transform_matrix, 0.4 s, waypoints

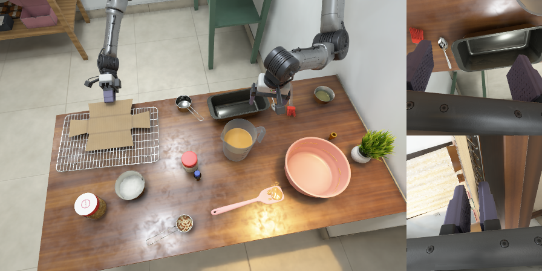R 488 -533 40, 93 24 -29, -28 -8 -96, 14. L 518 103 211, 0 0 -100, 0 -100 0, 94. Base. Camera 1028 -41 896, -45 -7 -89, -14 99 -1
right matrix: 0.253 -0.282 0.926 0.488 -0.968 -0.078 0.240 -0.533 0.004 -0.956 -0.293 0.040; gripper: 0.014
left matrix: 1.000 0.000 0.000 0.518 0.000 -1.000 0.000 0.103 0.000 0.000 -1.000 0.211; gripper: 0.094
base: 0.000 0.000 0.000

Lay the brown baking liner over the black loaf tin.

right matrix: 0.252 -0.285 0.925 0.488 -0.968 -0.078 0.240 -0.533 0.004 -0.955 -0.295 0.040; gripper: 0.002
